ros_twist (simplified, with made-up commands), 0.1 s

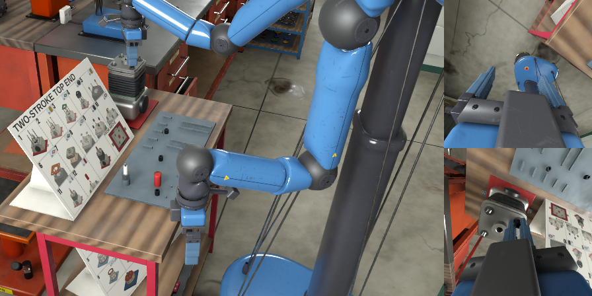R 609 -355 1021, 0 0 -100, -36 93 0, 12. L 347 347 940, 0 0 -100, 17 -99 0, 94. Base. Camera 309 1145 1775, -1 -81 -58, -100 -4 8

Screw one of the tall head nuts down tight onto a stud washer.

right_twist: {linear: {x: -0.005, y: 0.001, z: 0.000}, angular: {x: -0.02, y: 0.01, z: -1.20}}
right_gripper: {position: 0.027}
left_twist: {linear: {x: 0.000, y: 0.000, z: 0.000}, angular: {x: 0.00, y: 0.00, z: 0.00}}
left_gripper: {position: 0.094}
cmd_vel: {linear: {x: 0.000, y: 0.000}, angular: {z: 0.00}}
